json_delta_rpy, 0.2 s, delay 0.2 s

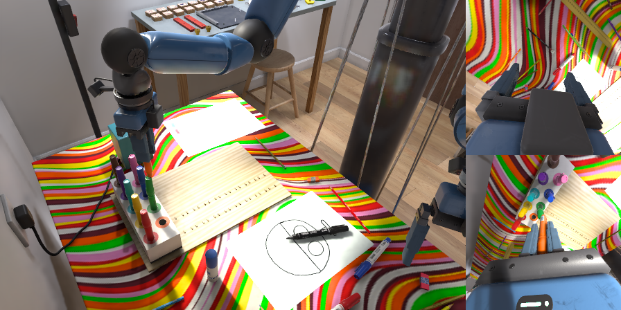R 615 -277 235, 2 0 -100, -88 -47 -2, 17. L 502 283 250, 34 9 -94, 26 -97 0, 94. Base. Camera 905 205 711, -57 -47 -67, -64 77 0

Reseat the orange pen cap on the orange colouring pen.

{"right": {"position": {"x": 2.9, "y": 2.1, "z": 0.2}, "rotation": {"roll": -0.2, "pitch": 0.5, "yaw": 0.0}, "grip": 0.00}}
